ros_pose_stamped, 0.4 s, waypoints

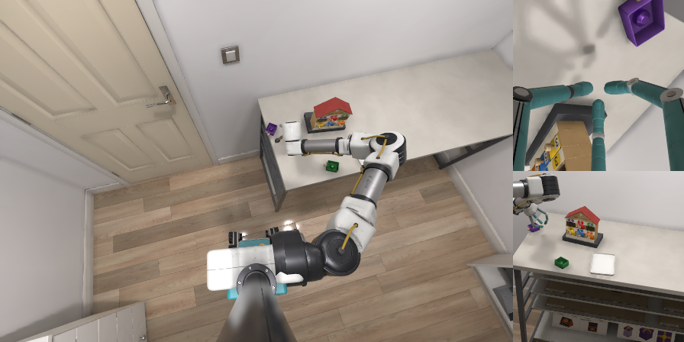R 665 -253 95, 53 -17 -83, 85 6 53, 16, tips 0 -14 199, 12 8 199, -12 7 199. Base. Camera 32 -15 1153, 36 -3 -93, -9 -100 0
pose: {position: {x: 0.6648, y: -0.2529, z: 0.0951}, orientation: {x: 0.675, y: 0.679, z: 0.131, w: 0.259}}
gripper: {position: 0.0157}
thumb: {thumb_x: 0.0000, thumb_y: -0.0143, thumb_z: 0.1995}
index: {index_x: 0.0125, index_y: 0.0075, index_z: 0.1994}
middle: {middle_x: -0.0121, middle_y: 0.0068, middle_z: 0.1995}
base: {forward: 0.0000, left: 0.0000, turn_left: 0.000}

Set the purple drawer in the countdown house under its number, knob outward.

pose: {position: {x: 0.6868, y: -0.1746, z: 0.0842}, orientation: {x: 0.470, y: 0.833, z: 0.028, w: 0.291}}
gripper: {position: 0.0162}
thumb: {thumb_x: 0.0000, thumb_y: -0.0142, thumb_z: 0.1995}
index: {index_x: 0.0126, index_y: 0.0075, index_z: 0.1993}
middle: {middle_x: -0.0122, middle_y: 0.0067, middle_z: 0.1994}
base: {forward: 0.0001, left: -0.0001, turn_left: 0.000}
